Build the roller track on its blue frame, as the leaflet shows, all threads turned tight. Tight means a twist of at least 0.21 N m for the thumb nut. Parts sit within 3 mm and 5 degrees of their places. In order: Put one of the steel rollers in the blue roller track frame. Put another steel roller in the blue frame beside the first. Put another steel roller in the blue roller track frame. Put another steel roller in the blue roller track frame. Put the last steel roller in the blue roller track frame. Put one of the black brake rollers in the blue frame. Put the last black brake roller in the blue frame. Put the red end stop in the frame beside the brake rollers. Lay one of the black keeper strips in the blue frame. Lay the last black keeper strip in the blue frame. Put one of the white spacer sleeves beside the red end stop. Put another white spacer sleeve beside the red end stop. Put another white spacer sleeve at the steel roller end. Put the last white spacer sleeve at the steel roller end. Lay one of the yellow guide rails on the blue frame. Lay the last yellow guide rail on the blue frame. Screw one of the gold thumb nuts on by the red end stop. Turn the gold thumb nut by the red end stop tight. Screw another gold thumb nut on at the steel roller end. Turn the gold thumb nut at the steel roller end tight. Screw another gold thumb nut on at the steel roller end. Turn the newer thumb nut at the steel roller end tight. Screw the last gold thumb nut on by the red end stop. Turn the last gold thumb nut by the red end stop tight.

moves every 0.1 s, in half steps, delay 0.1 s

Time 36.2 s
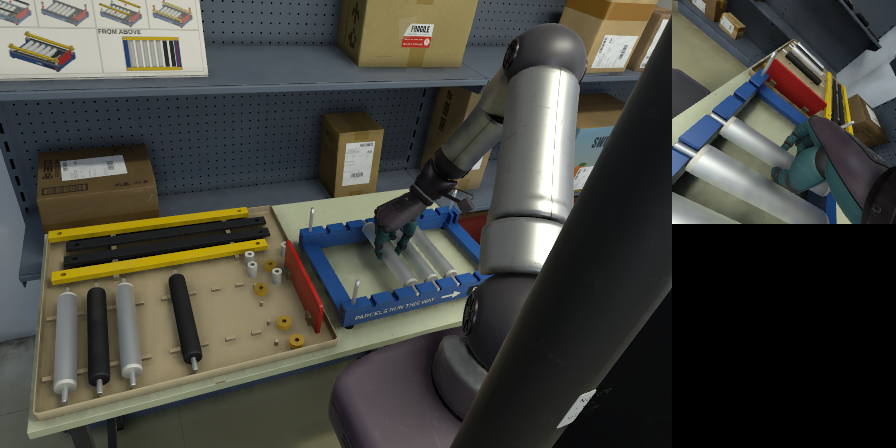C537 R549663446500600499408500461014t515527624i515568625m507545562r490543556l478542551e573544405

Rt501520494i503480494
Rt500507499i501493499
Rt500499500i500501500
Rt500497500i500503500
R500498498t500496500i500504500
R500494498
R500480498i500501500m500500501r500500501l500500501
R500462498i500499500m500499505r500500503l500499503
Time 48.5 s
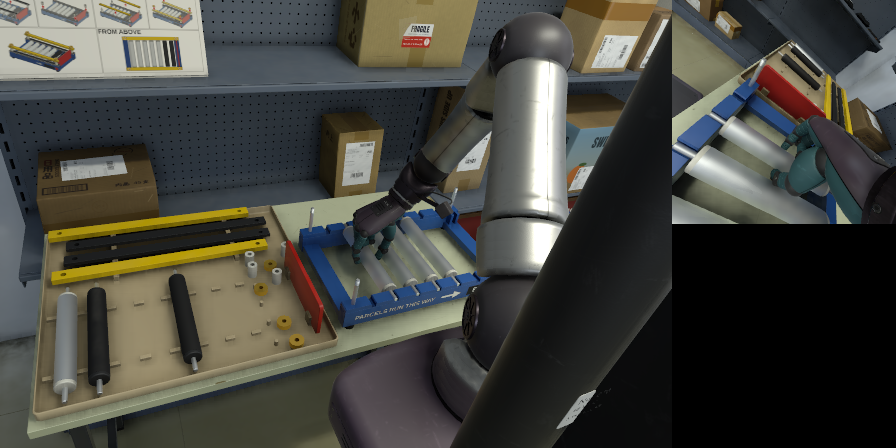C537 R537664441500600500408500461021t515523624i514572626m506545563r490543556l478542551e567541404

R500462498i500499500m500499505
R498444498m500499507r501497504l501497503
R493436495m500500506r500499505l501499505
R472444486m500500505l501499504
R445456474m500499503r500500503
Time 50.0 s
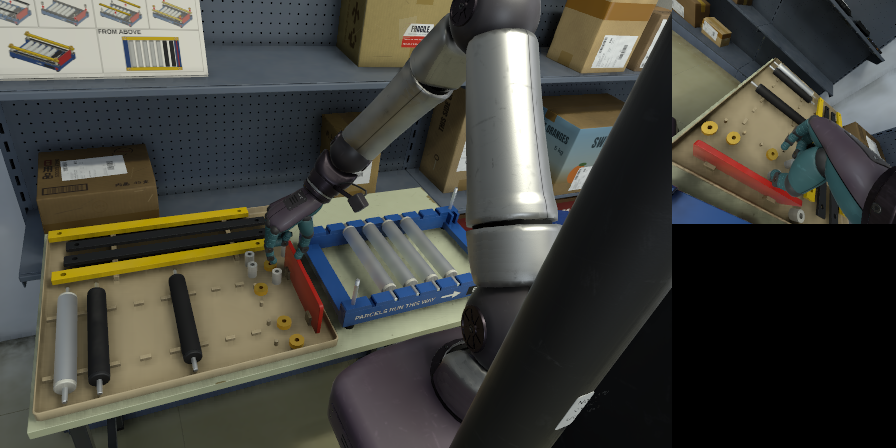C537 R491652421500600500408500461020t515522624i515572626m506543574r490541566l479539560e548529394

R361508432
R360510434e420518492
R362510435500502502500e415520487
R362512435
R362512435
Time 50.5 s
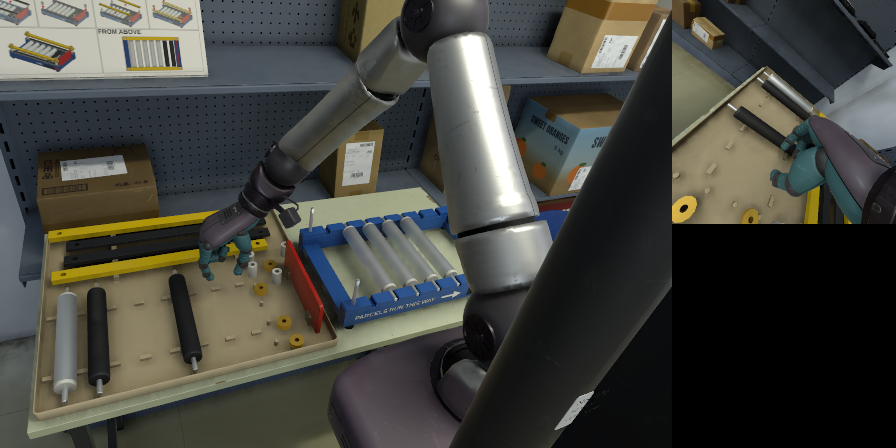C537 R464654408500600500408500461020t515522624i515572626m506543574r490541566l479539560e534532392

R362512435
R362512435
R362514435
R362516435
R362516435e400546453
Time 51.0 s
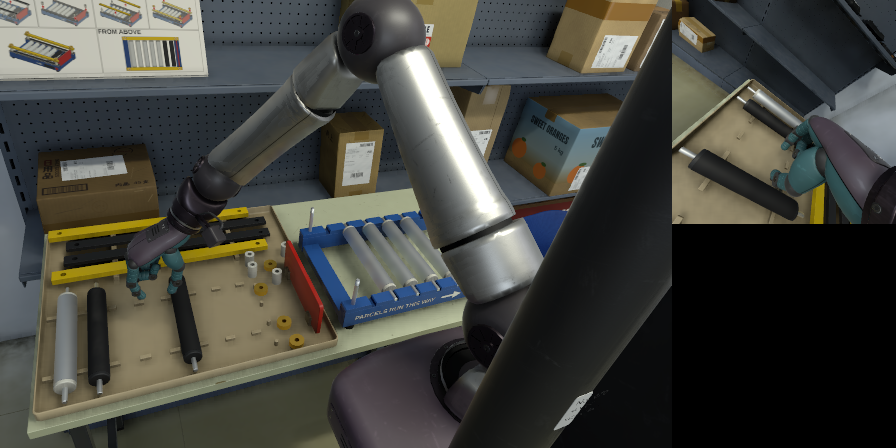C537 R438657396500600500408500462020t515522624i515572626m506543574r490541566l479539560e517538388

R364518435e399550444
R368518436
R383520442
R402518453
R434518468
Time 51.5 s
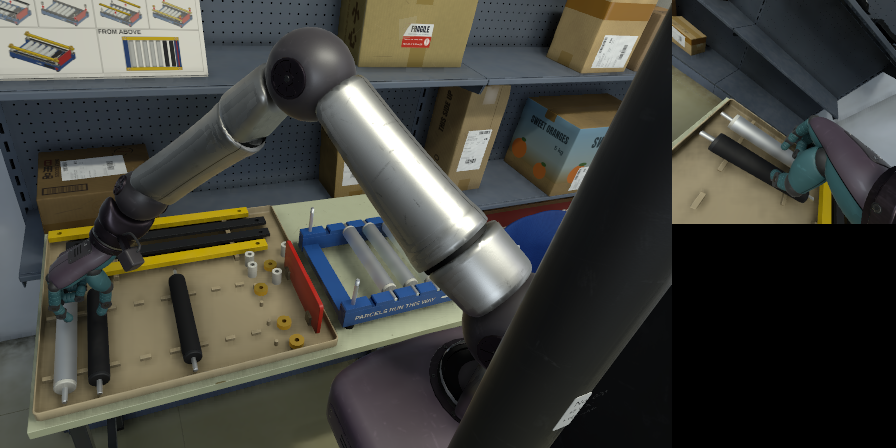C537 R412661384500600499408500462020t515522624i515572626m506543574r490541566l479539560e498547378

R463516480
R485512492
hold
hold
hold
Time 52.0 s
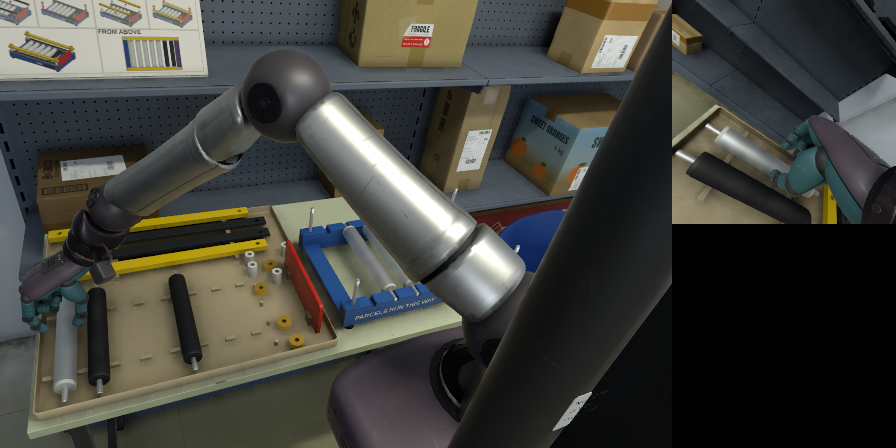C537 R406663381500600500408500462020t515522624i515572626m506543574r490541566l479539560e493553375

hold
R502498498
hold
R504498499
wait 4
R502508500500502500500
R504520501
R504532501
R504536501
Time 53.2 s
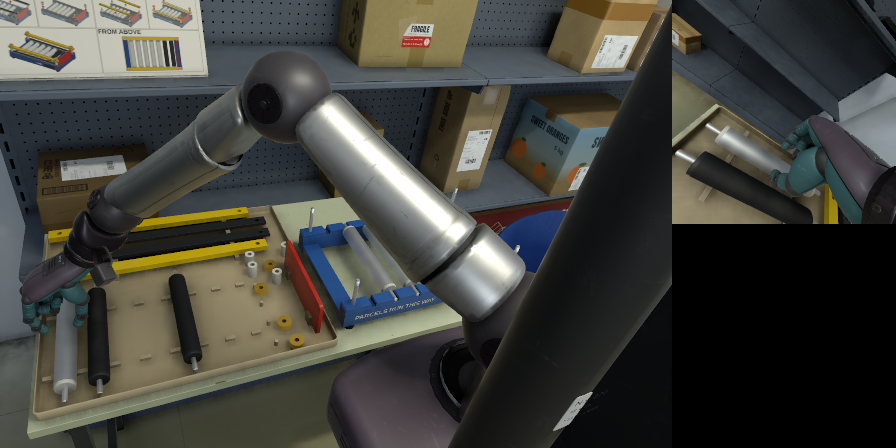C537 R406665381500600500407500462020t515522624i515572626m506543574r490541566l479539560e492554375

R502534500
R502530498
R502520498
R502512498t500504500i500493499
hold
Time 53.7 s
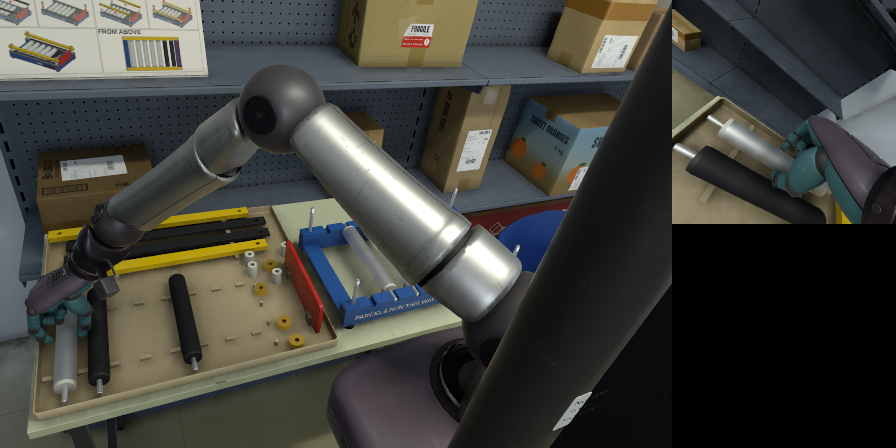C537 R406671382500600500407500463020t515522624i515572626m506543574r490541566l479539560e491558377

R502504498t500504500i500493499
Ri501496499
Rt501513497i502487497m500500498r500500498l500500498
Rt503523493i504478493m500500497r500500497
R502496500t503525492i504476492m500500497l501500497
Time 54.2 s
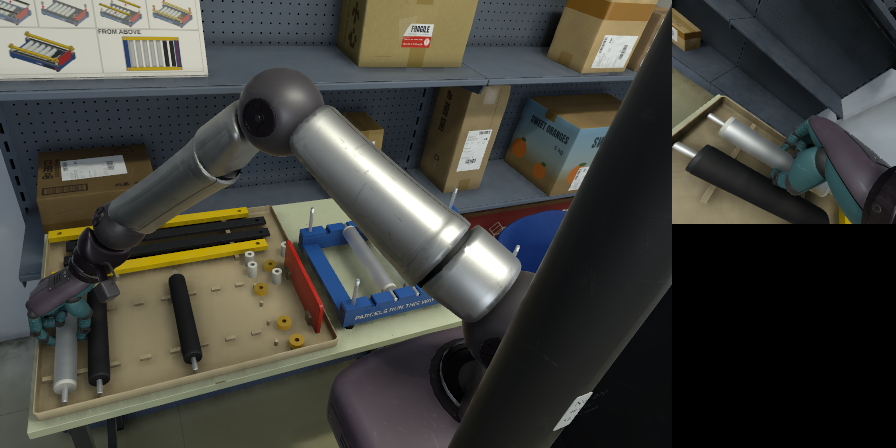C537 R406672381500600500407500463016t515525624i515567625m506543573r490541566l479539560e491559377

R502482500t503525492i504475492m500500497r500500497l501501497
R502462500i503475491m500500497r500500497
R504438501m500500497l500500498
R512422502i504476491m500500497r500500497l500500498
R534418513
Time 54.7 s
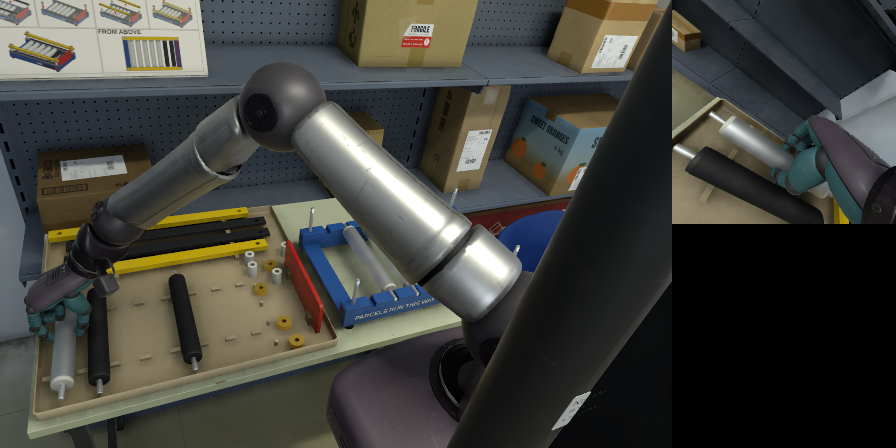C537 R406669382500600500407500463014t515526624i515566625m507543568r490541561l479540555e492556377

R563420528t502525492m500500497r500501497l500501498e548428501
R593426540
R614432550m500500497r500501498l500501498
R625436555
R631442558
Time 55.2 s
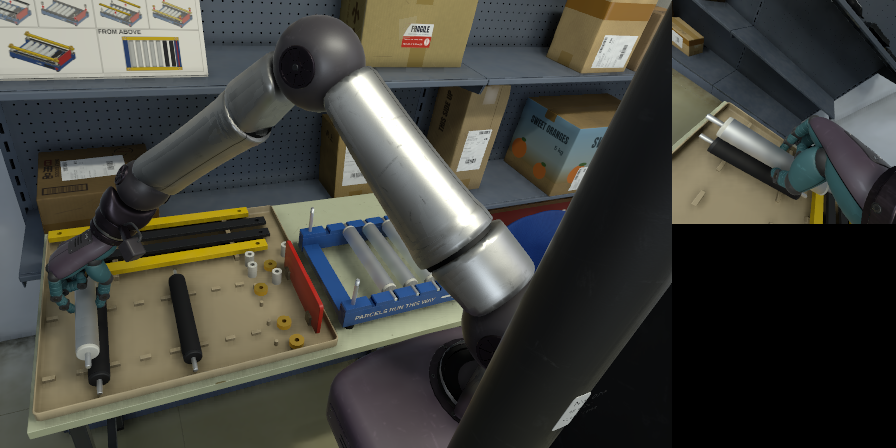C537 R417654387500600500407500463014t515526624i516566625m507543565r490541558l478541553e502542378

R635446559m500502499r499501499l500501499
R637448559e591442512
R639452559e588446505
R639454559
R639460559
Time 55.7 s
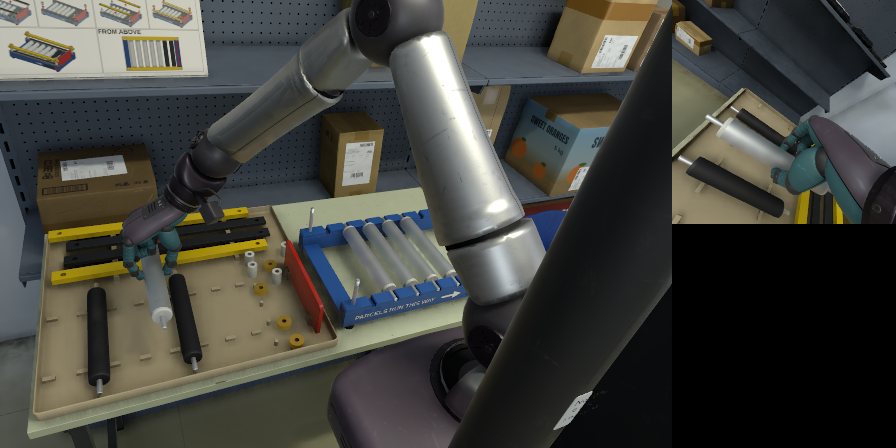C537 R442644399500600500407500463015t515526624i516566625m507545563r490542556l478542551e521530382

R640462562
R640466562500498498500
R642470562
R642474562e563478495
R642478562e559484499
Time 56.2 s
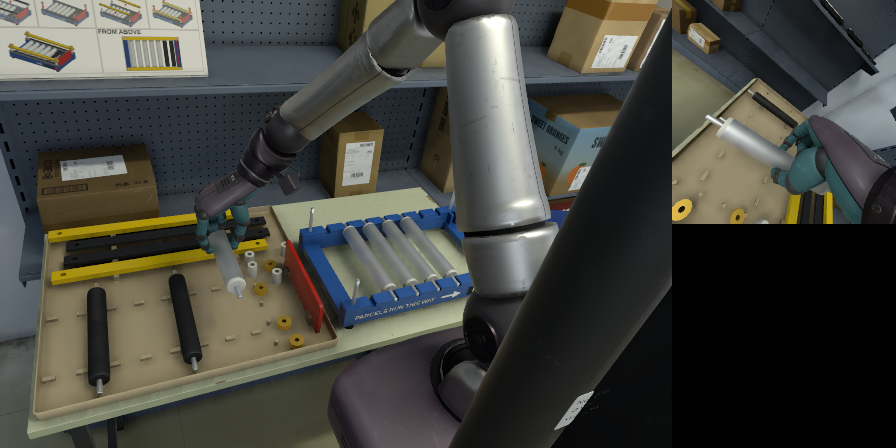C537 R469637411500600500407500462015t515526624i516566625m507545563r490542556l478542551e537522382

R642484562e554490502
R642490562t504525492r500501499e553496508
R644498562e552504516
R642508562e549512526
R641524560e547522535
